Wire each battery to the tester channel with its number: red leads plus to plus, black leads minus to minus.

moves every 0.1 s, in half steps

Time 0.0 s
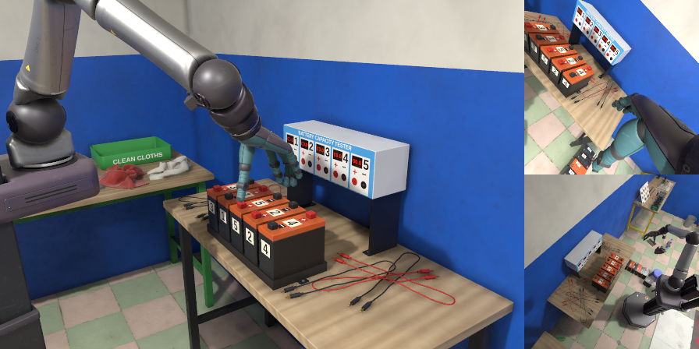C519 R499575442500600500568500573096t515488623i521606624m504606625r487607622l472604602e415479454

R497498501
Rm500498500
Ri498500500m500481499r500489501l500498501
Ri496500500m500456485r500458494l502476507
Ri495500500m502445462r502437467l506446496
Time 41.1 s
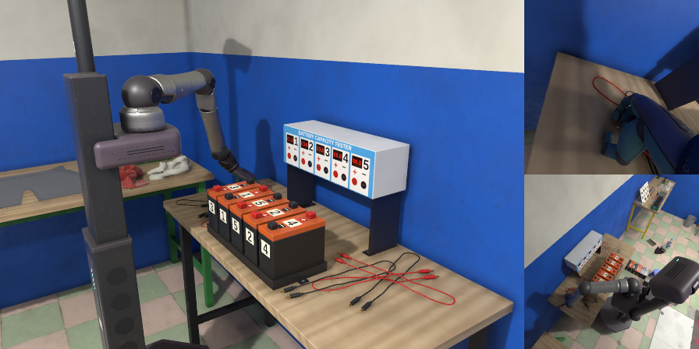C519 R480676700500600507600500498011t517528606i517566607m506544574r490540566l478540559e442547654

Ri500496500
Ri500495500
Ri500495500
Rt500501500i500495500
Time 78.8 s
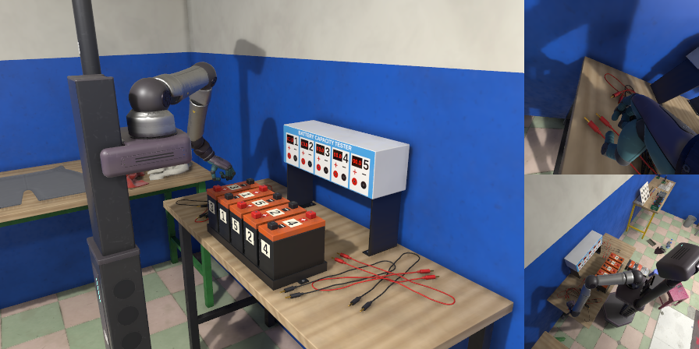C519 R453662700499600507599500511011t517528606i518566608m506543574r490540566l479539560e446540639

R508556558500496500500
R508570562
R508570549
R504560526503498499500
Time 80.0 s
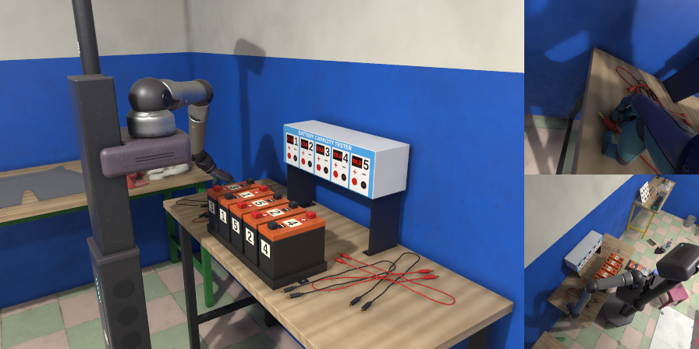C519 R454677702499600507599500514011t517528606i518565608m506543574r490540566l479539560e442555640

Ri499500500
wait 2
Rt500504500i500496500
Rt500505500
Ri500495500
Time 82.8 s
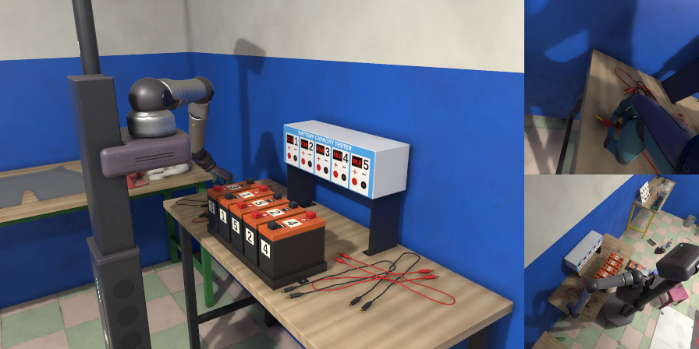C519 R454674702499600507599500513000t517537605i519556607m507545562r490542556l478542551e442553640

R519442471499510502500
R534434451498520504500
R553426427498534504500
R568420407500544506500
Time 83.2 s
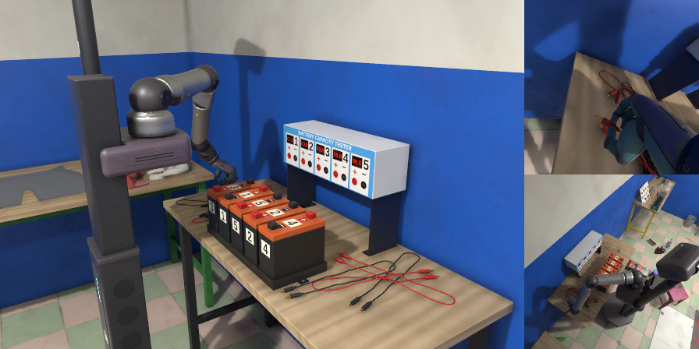C519 R459664695499600507600501502000t517537605i519556607m507545562r490542556l478542551e448543638

R577416394500550506500
R585416386499554508500
R587418381501556509500
R588420379501560509500e573412431
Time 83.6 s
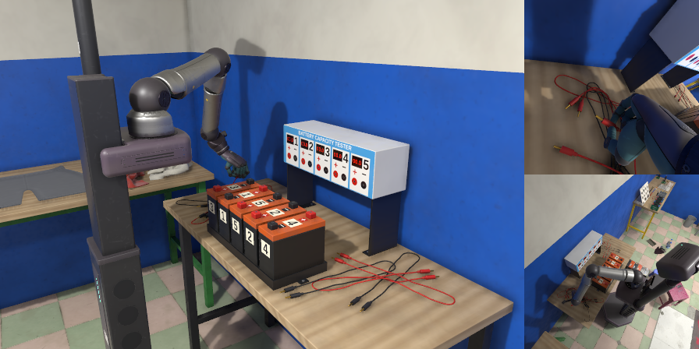C519 R472651678496600508596506474000t517537605i519556607m507545562r490542556l478542551e460528631

R589420377501560509500e566414426
R588420379502560510500
R588420379502558510500
R586420378505558509500
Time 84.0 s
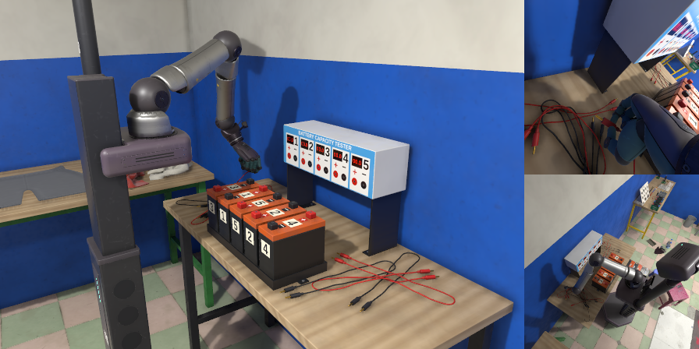C519 R485641662495599511585510448000t517537605i519556607m507545562r490542556l478542551e470514619

R585418377505558509500
R583416376506556507500
R580420384506552507500t504521487i505479483r500501500
R573426394507548505500
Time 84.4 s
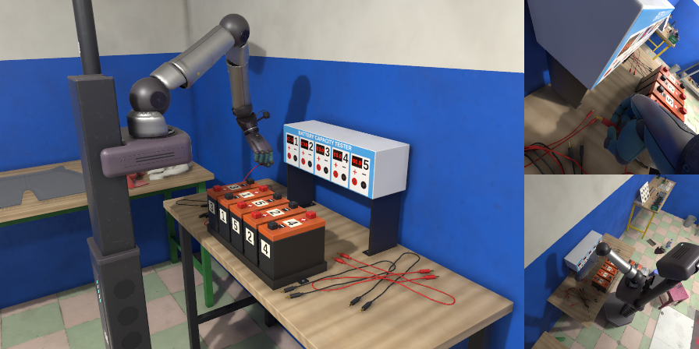C519 R500627642495599516563516424000t517537605i519556607m507545562r490543556l478542551e478502602

R560440415505540504500
R547456435503532503500
R532474461499522502500
R520486478
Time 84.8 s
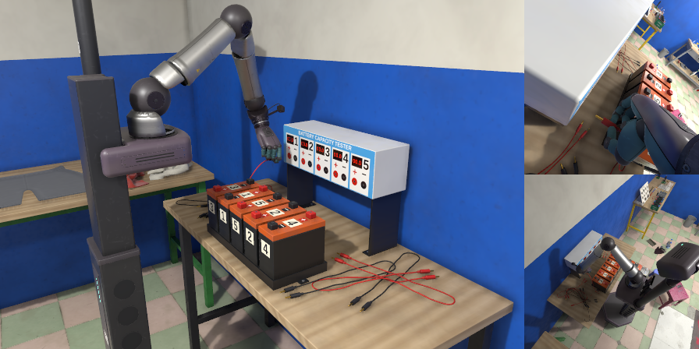C519 R507620633496598518549518415000t517537605i519556607m507545562r490543556l478542550e480496592

hold
hold
hold
hold
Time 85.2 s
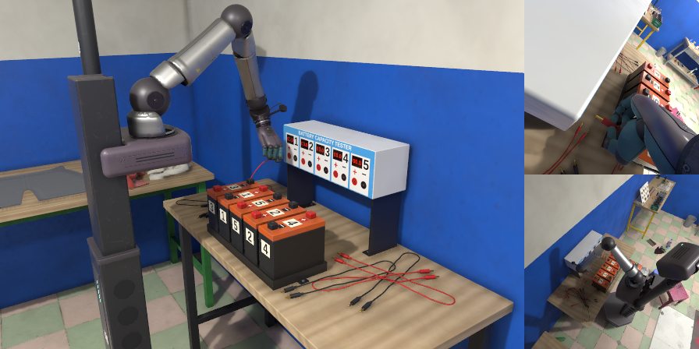C519 R508620632496598518548518414000t517537605i519556607m507545562r490543556l478542550e480496591

hold
hold
R508500508501498498500
R518500514501494498500
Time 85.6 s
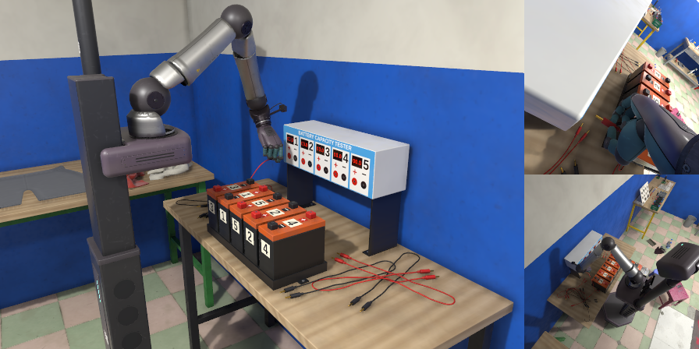C519 R509620633497598518548517414000t517537605i519556607m507545562r490543556l478542550e480496591

R527500518501492498500
R532498518501490498500
R529498514
R526498511
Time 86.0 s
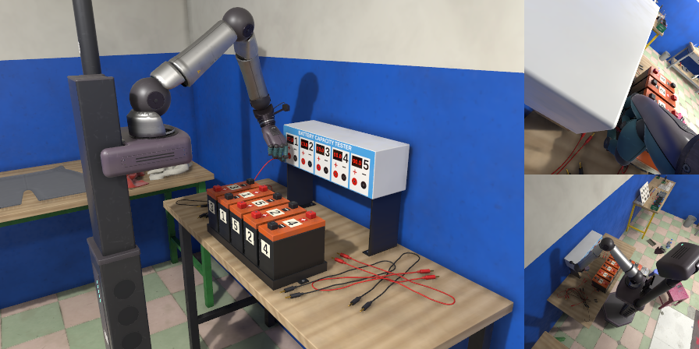C519 R513620636496598518552517416000t517537605i519556607m507545562r490543556l478542550e481498592

R517498507
hold
R504498502
hold
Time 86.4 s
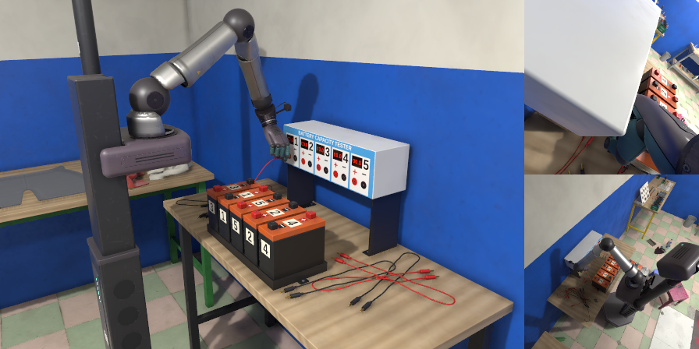C519 R514620637497598518552517416000t517537605i519556607m507545562r490543556l478542550e482499592

hold
R497498497
R492498494
R490498493
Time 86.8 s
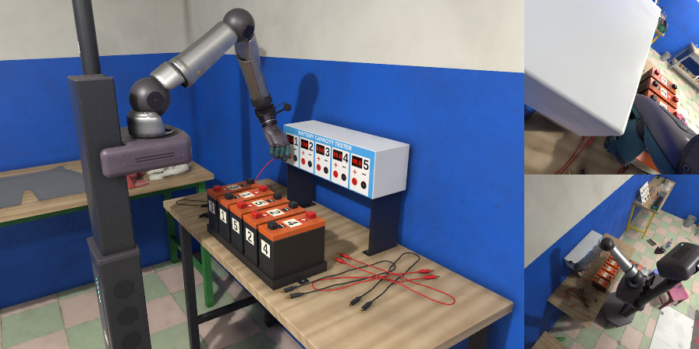C519 R514620637497598518552517417000t517537605i519556607m507545562r490543556l478542550e482499592

R490496493
R493494497
R498494499t505521488
R504496502
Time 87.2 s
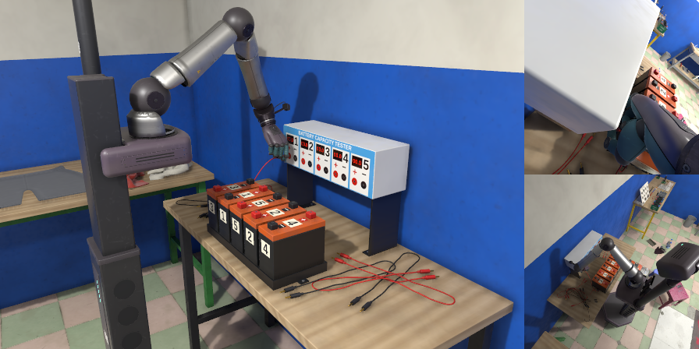C519 R513619636497598518552517417000t517537605i519556607m507545562r490543556l478542550e481498592

R509498504
R509498504
hold
hold
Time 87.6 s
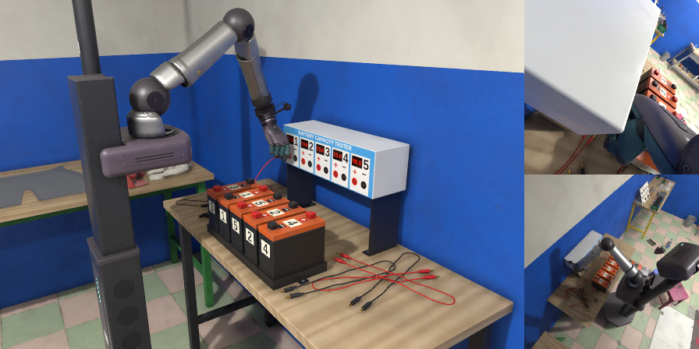C519 R514619637497598518552517416000t517537605i519556607m507545562r490543556l478542550e482499592

hold
R497498497
R492498492
R491500492
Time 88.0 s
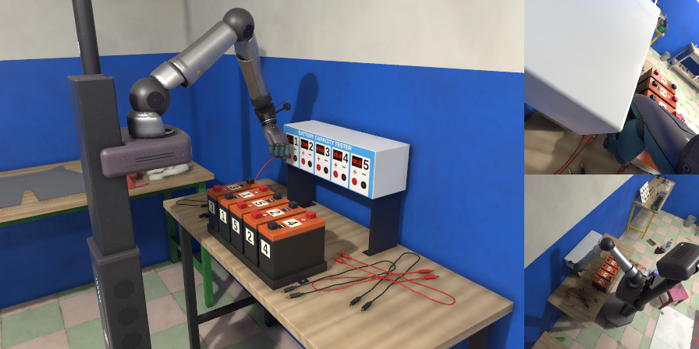C519 R514619637497598518552517416000t518537605i519556607m507545562r490543556l478542550e482499592

R491504490
R497504492
R502506494
R507504499
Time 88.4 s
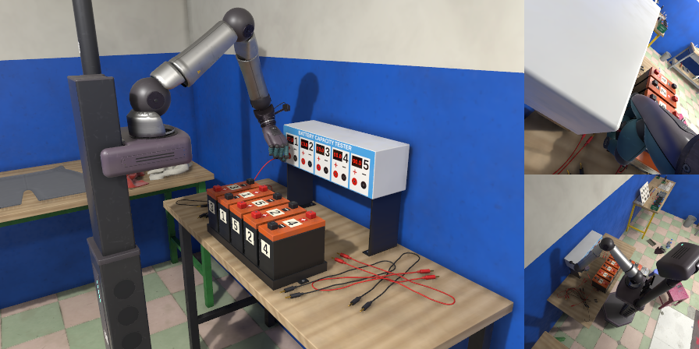C519 R514620636497598518552517417000t518537605i519556607m507545562r490543556l478542550e482499592

R510502502
R507500503
R506500502i505478482
R504498502
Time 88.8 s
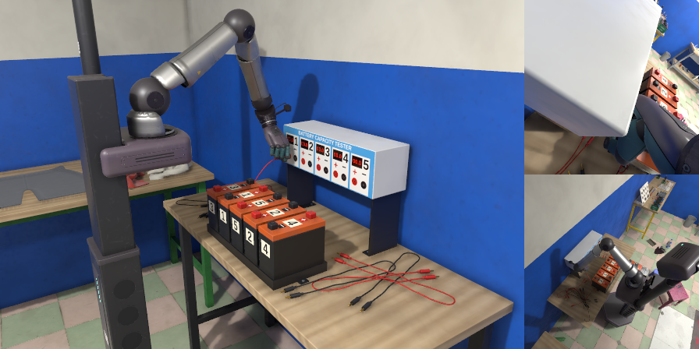C519 R514620637497598518552517416000t518537605i519556607m507545562r490543556l478542550e482500592

hold
hold
R497498497
R492498494
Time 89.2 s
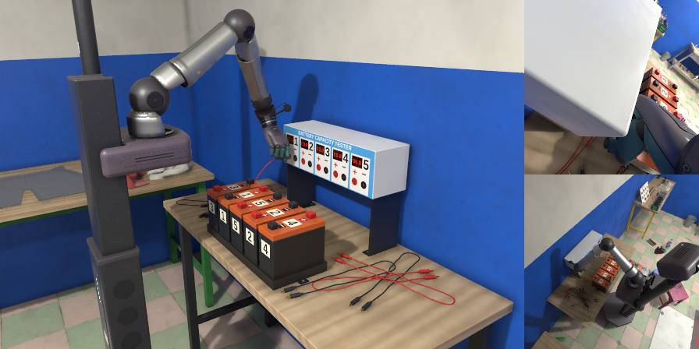C519 R514620636497598518552517416000t518537605i519556607m507545562r490543556l478542550e482500592

R490496493
R489496495
R492494499
R497494503
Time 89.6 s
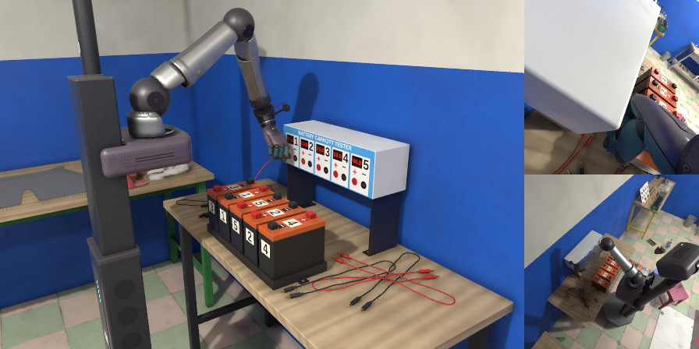C519 R513620636497598518552517417000t518536605i519556607m507545562r490543556l478542550e482499592

R503496503
R508498506
hold
R506498502
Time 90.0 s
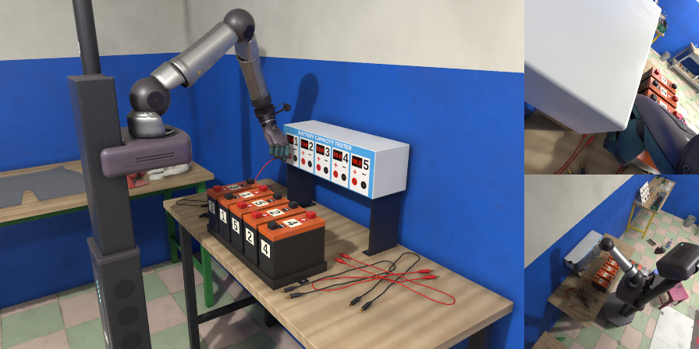C519 R514620637497598518552517416000t518536605i519556607m507545562r490543556l478542550e482499593

R504498500
hold
Rt505521489
hold
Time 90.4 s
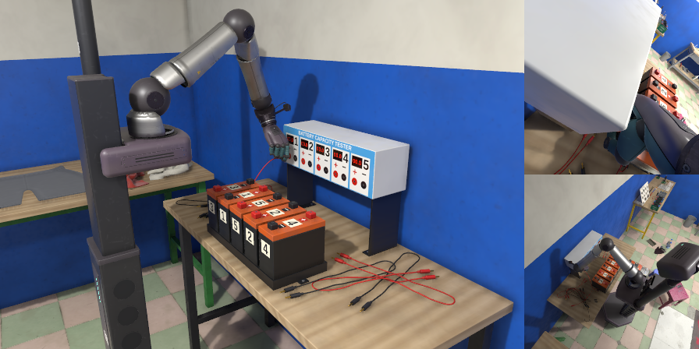C519 R514620637497598518552517416000t517536605i519556607m507545562r490543556l478542550e482500593

hold
R497498497
R492498492
R491498490
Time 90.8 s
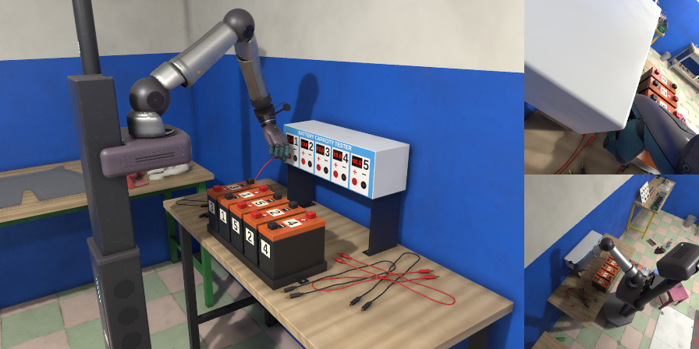C519 R514620637497598518552517417000t518536605i519556607m507545562r490543556l478542550e482499592

R494496489
R498496490e496492500
R503494493
R508496497
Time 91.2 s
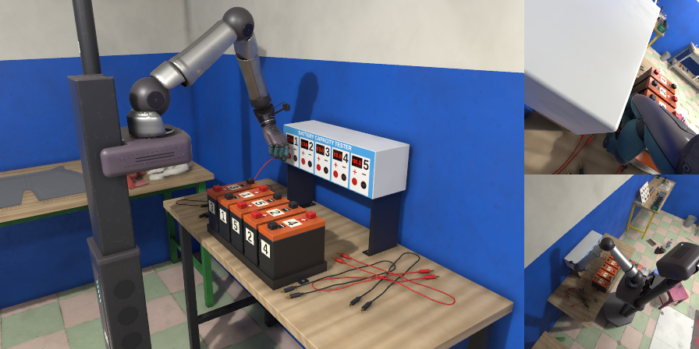C519 R514620636497598518552517417000t519536605i519556607m507545562r490543556l478542550e481498592

R511498500
R510498502
hold
hold
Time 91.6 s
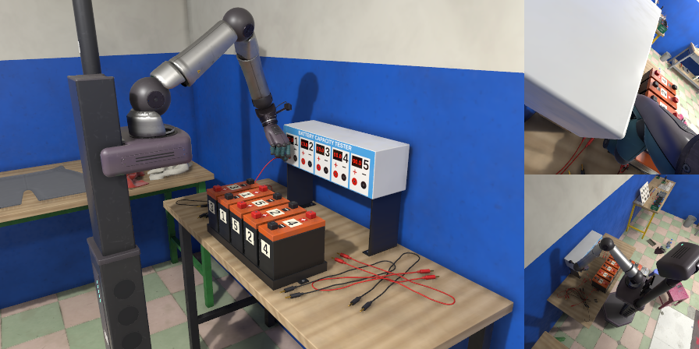C519 R515619637497598518552517417000t518536605i519556607m507545562r490543556l478542550e482499592

hold
hold
R507498503502502501500
R514498508501504503500
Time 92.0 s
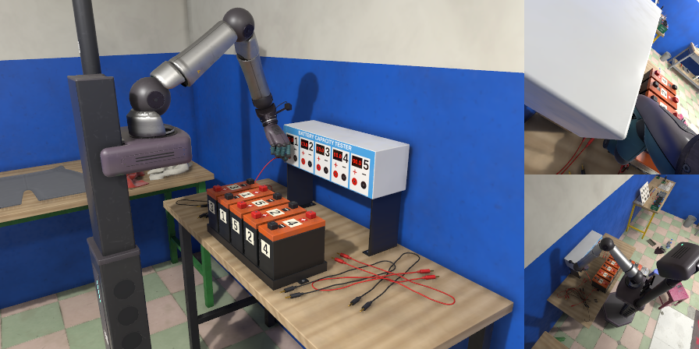C519 R515619637497598518552517416000t518536605i519556607m507545562r490543556l478542550e482499592

R522498514501508503500
R528498516498512504500
R528498516498512504500i505478481
R527496518499510502500
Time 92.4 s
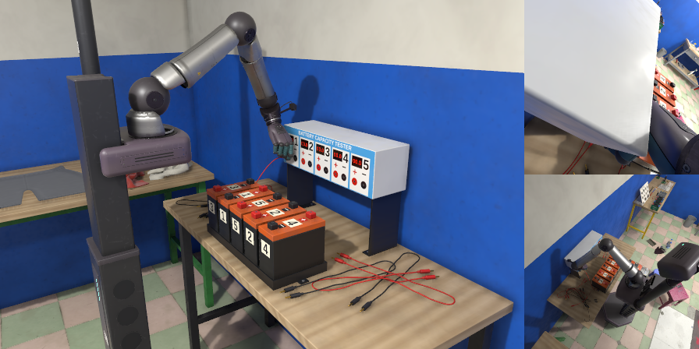C519 R518619639496598518547518413000t516537605i519556607m507545562r490543556l478542550e483502593

R522498514
Rt505522486i505479484
hold
R517496511502500501500
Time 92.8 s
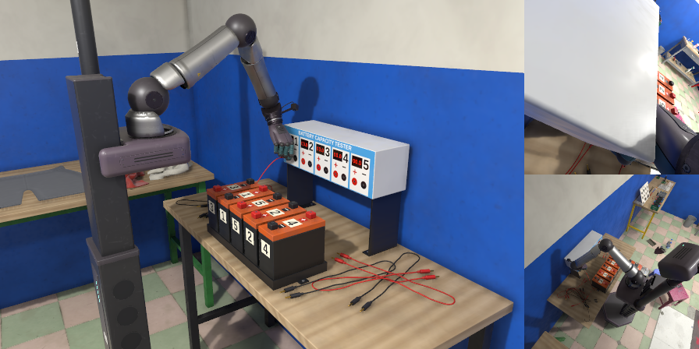C519 R519619639496598517545517412000t514537605i519556607m507545562r490543556l478542550e484503594

hold
hold
R507500505t505516490i504483488
R501500498500500500500t502506497i501493497
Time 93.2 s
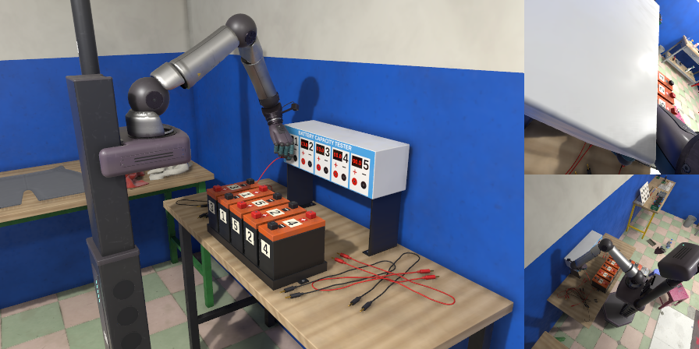C519 R519619639496598518544518412000t514537605i519557608m507545562r490543556l478542550e484503594

R499494497t500499500i500501500
R498486495t500497500i499503500
R497474492t501496501i500503499
R495460487i500502499
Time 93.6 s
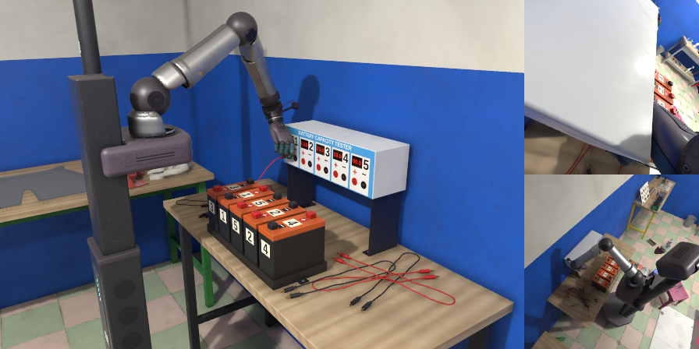C519 R519617639495598518544518412004t514533605i518560607m507545562r490543556l478542550e484502593

R490456483t500499500i500501500
R488460482t502500500i500502500m500499505r500498503l500498504
R491472485m500498507r500497504l500499503
Rt503499500m500499508r500498506l501498506
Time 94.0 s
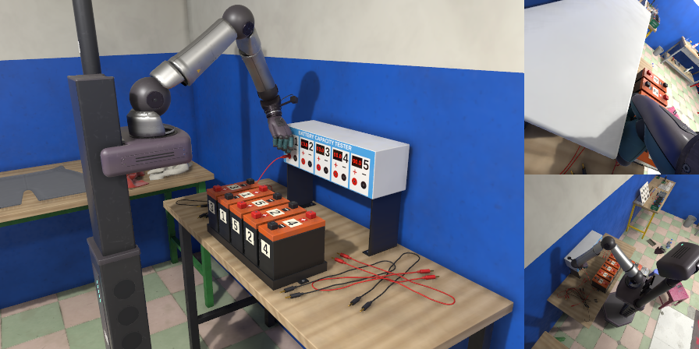C519 R518612636495598518544518412005t515533606i518562607m507544568r490540559l478541553e482497590

Rm500500506l501499502
Rt502499501m500500505l500500502
Rt501500501r500500502l500500502
Rr500500502
Rr500500502
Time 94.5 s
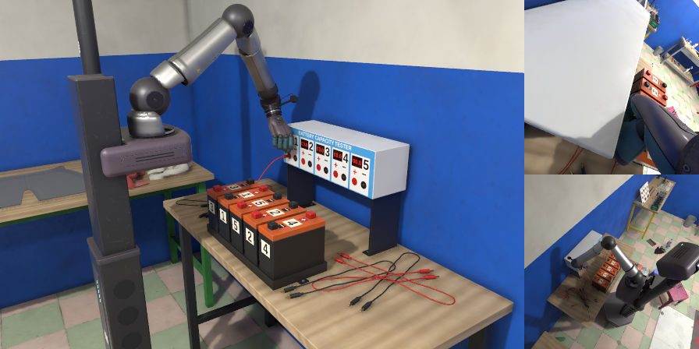C519 R517611636495598517544518412006t518532606i518562607m507543574r490540563l478540557e481496589

Rr500500502l501500502
R492496503500498500500t500496500i499503500r500500502
R485490511500494500500
R467484527498488499500
R448484545499484497500
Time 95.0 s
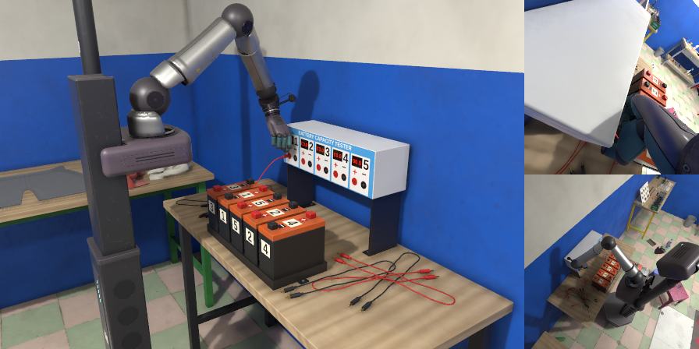C519 R515610638495598517547518413011t518529606i518565607m507544574r490540566l479540559e481496590

R425490564497478497500
R403500581496472494500
R391518588495464491500
R384536590494460489500e451526590
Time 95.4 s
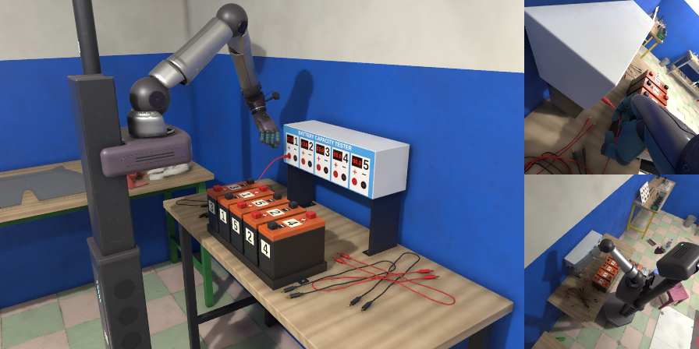C519 R502610649495599514559514420011t518528606i517565607m507544574r490540566l479540559e476496598

R386558584492456488500
R392578576492454488500
R400594566494454489500
R408608559496454490500
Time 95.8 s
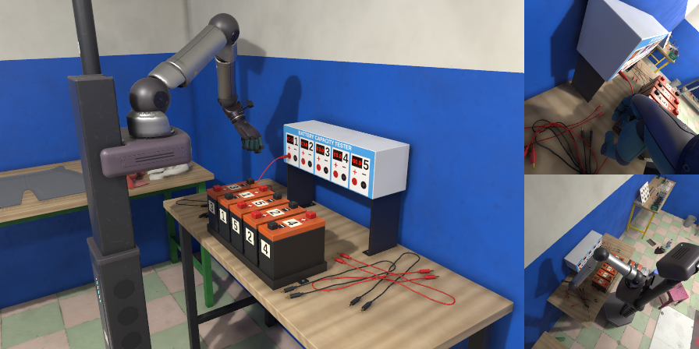C519 R487619660498599510575508434011t518528606i517565607m507544574r490540566l479540559e468503613

R412616554496454490500
R415622553497456492500
R416622556497458492500
R415618562498460495500
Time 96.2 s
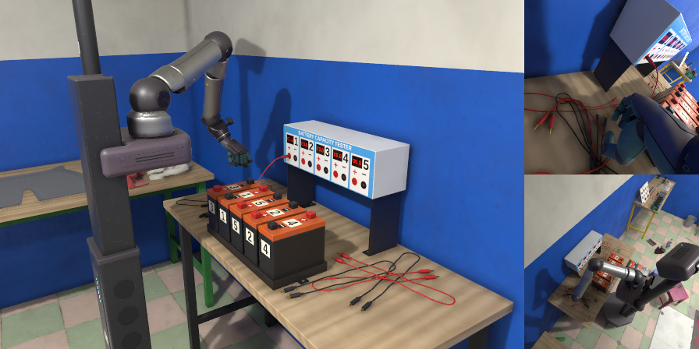C519 R472639670502600507590502456011t518528606i517565607m507544574r490540566l479540559e461517626

R416610564500464496500
R421596564499468497500
R430580557500472500500
R443562548500478500500
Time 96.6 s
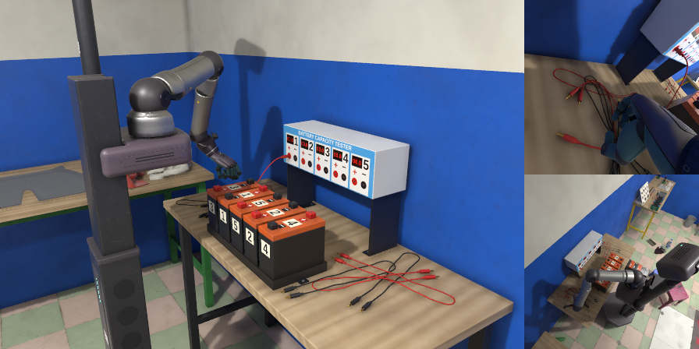C519 R460656680502600506596500473011t518528606i517565607m507543574r490540566l479540559e452532635

R460542533502484501500
R477526518
hold
hold
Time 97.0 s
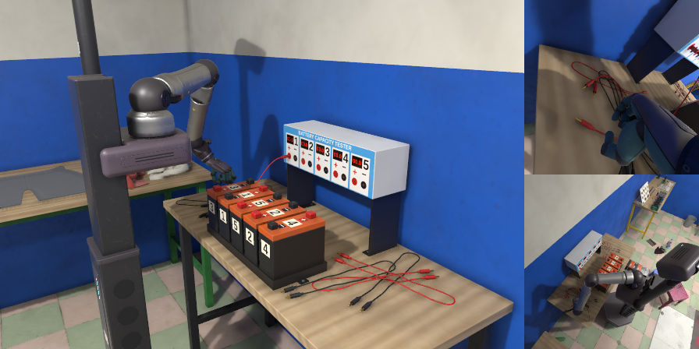C519 R455661685501600507598500480011t518528606i517565607m507543574r490540566l479540559e448538638

hold
hold
hold
R499498497
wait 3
R502516510
R508536523500502500500
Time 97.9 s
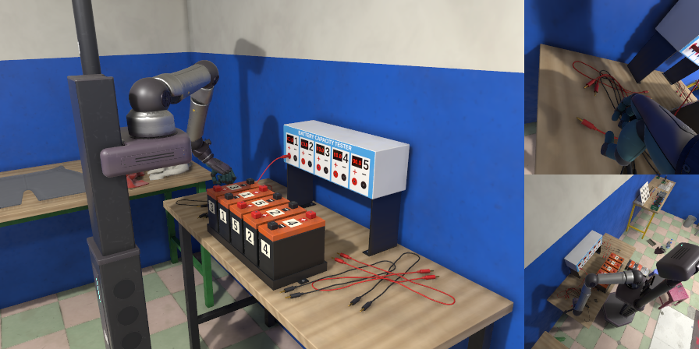C519 R455663686501600507598500480011t518528606i517565607m507543574r490540566l479540559e448539638

R511562531
R510574533
R508570523500502500500
R503556512
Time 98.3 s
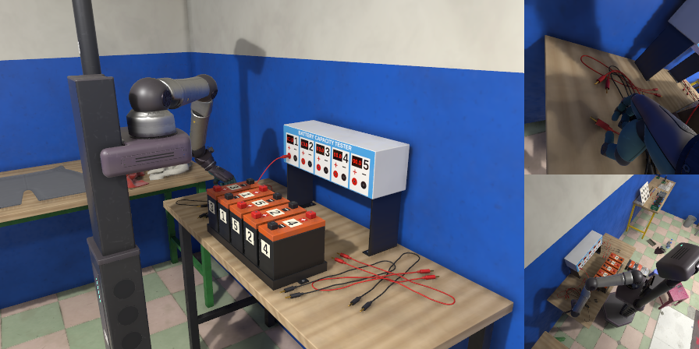C519 R456673691501600506598500479011t518528606i517565607m507543574r490540566l479540559e446551639

R503534503
hold
hold
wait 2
Rt500505500i501495500
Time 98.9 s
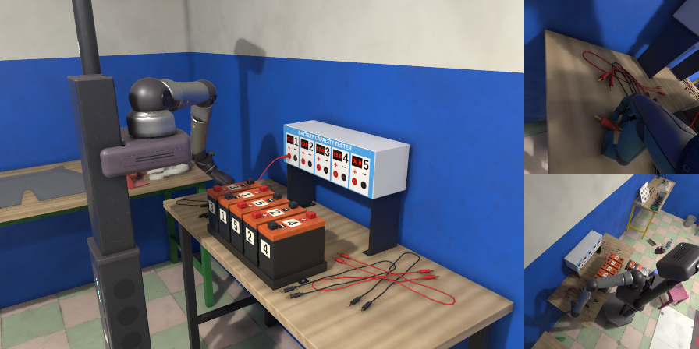C519 R457677691501600506598500478011t518528606i517565607m507543574r490540566l479540559e445556639

R499500497
hold
Ri500495500
Rt500502500
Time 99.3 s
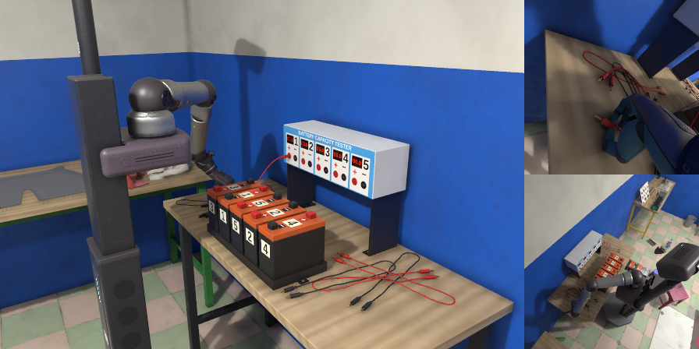C519 R457677691501600506598500478004t518533606i518560607m507543574r490540566l479540559e445556639

Rt500498500i500496500
Rt500502498i500497498
Rt501512493i502489493m500500498r500500497l500500498
Rt503522487i504482487m500500497
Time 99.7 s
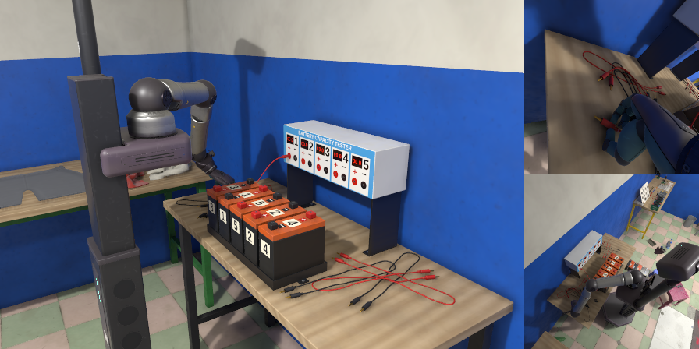C519 R457677691501600506598500478001t518534605i519556606m507543574r490540566l479540559e445556639

Rt503523486i504480486m500500497r500500497l501500497
Rt503522487i505479486m500500497r500500497
R501500498m500500497r500500497l501501498
Rm500500497r500500497l500500498
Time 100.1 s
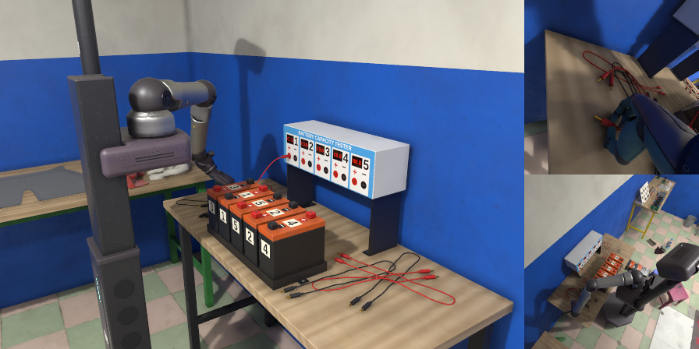C519 R457677691501600506598500478000t518536605i519556607m507544569r490540562l479540556e445556639

Ri505479484m500500497r500500497l500500498
hold
R499500497m500500497r500501497l500501498
hold
Rm500500497l500501498
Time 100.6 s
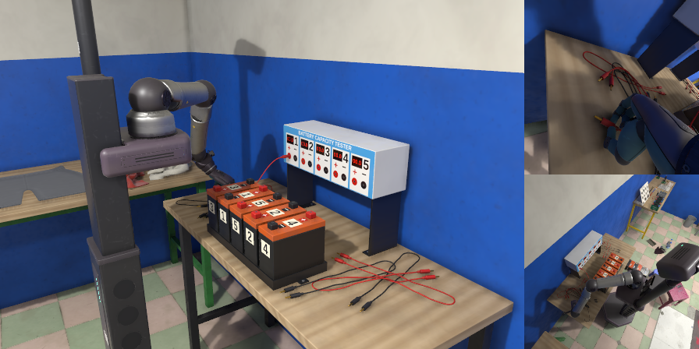C519 R457677691501600507598500478000t518537605i519556607m507544566r490541558l479540553e445556639

hold
Rm500501498r500501499l500501499
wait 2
R499490497r499501499
R500476496
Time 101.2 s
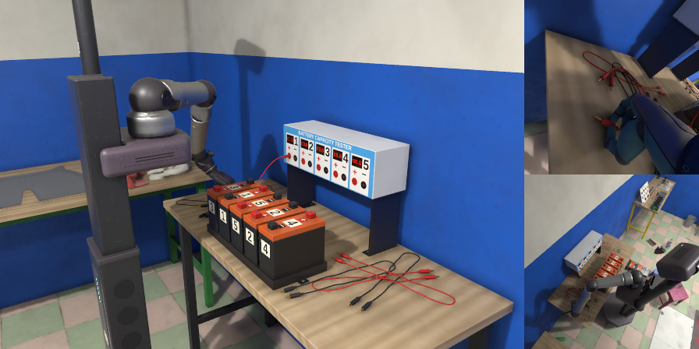C519 R457677691501600506598500478000t518537605i519556607m507545563r490542557l478542551e445556639

R502448494
R506420492501500498500
R513388484500500496500
R522364474499500491500
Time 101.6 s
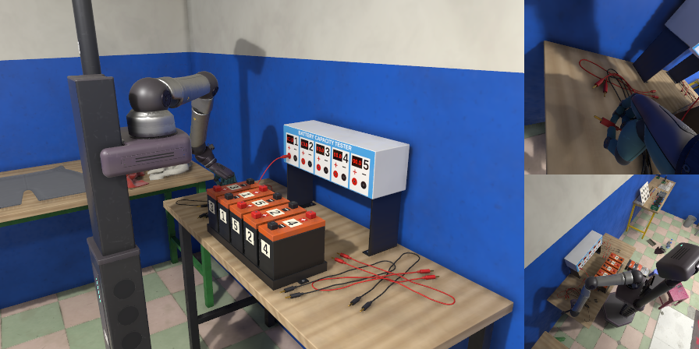C519 R457667691502600507598499478000t518537605i519556607m507545563r490542556l478542551e447546639

R530348465497500488500
R539340458491500485500
R545338454485500485500
R551340450480500485500
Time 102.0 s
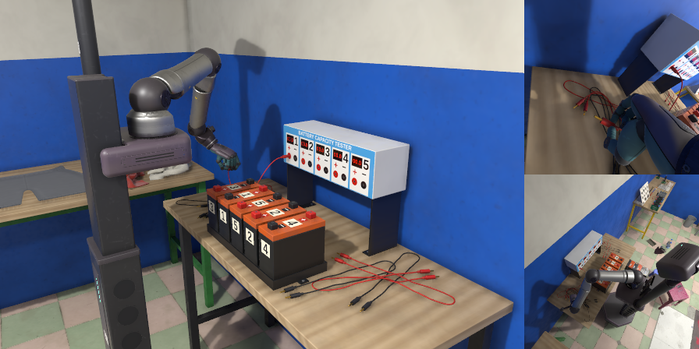C519 R462646686508600505597493479000t518537605i519556607m507545563r489542556l478542551e451526634

R556344445478500484500e507386453
R559346442477500484500
R563350438472502484500
R567354435470502483500
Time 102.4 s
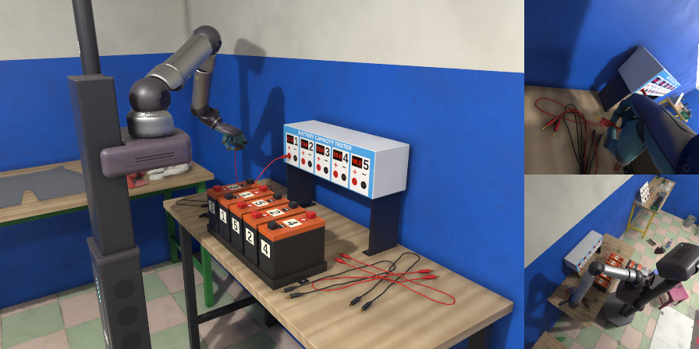C519 R473619677517598492596481480000t518537605i519556607m507545563r489542556l478542551e453508626

R573360431467502486500
R574366427464502487500t504521488i506478483r500501500
R577372420461502490500
R580382414456502490500
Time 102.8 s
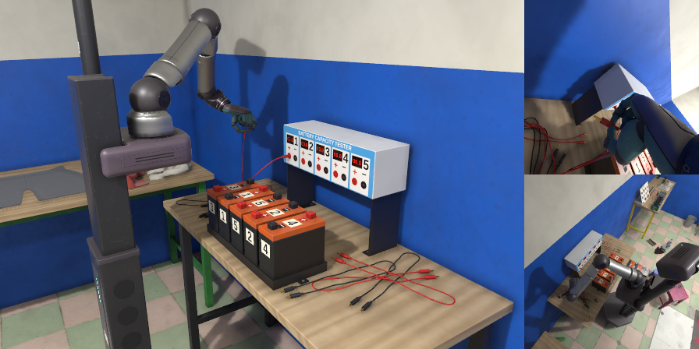C519 R485598666525594474594471484000t518537605i519556607m507545563r490543556l478542551e454496617

R581394406452504495500
R580410397448506500500
R575430389446508505500
R570450380441510512500
